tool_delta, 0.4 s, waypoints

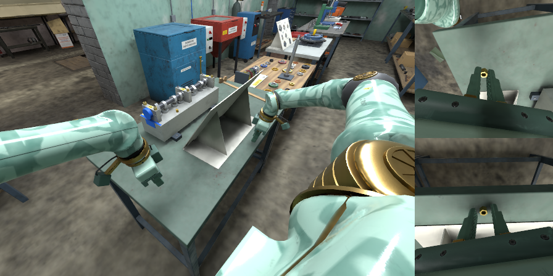R 225 527 589, -18 98 9, -40 1 -92, 27. L -143 411 277, 17 98 12, -55 0 83, 12. Base. Head -45 42. Camera 544, 0 67 74, 100 0 0

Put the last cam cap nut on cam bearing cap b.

R499500500500500500473 L500500500500500500488 B500500500 E500500
